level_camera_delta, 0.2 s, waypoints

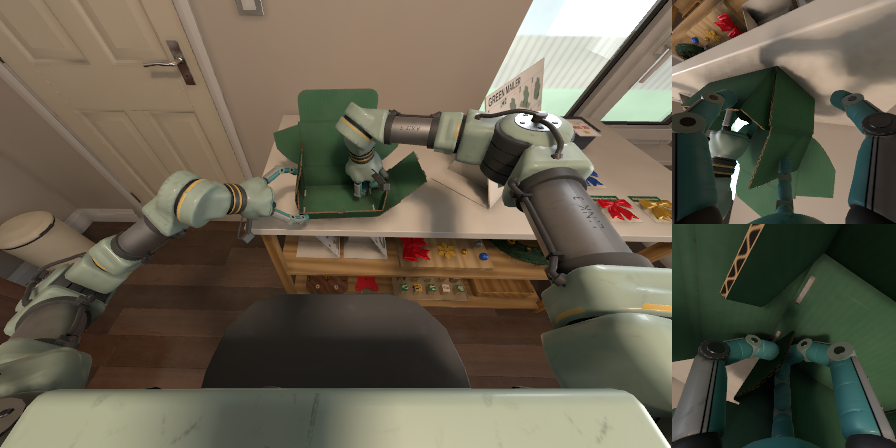R 92 461 505, 19 94 27, -98 20 1, 1, tips 0 -15 132, 4 2 130, -6 1 131. L -120 411 408, 51 61 61, -83 53 16, 116, tips 0 65 147, 57 -33 147, -59 -32 147. Base. Head 0 52. Camera 490, 0 78 62, 100 0 0

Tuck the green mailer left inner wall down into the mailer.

R499512497498500501501t500515491i485492485m518492485 L503498509500501500495t500496499i505497500m508503500 B501500500 E503499
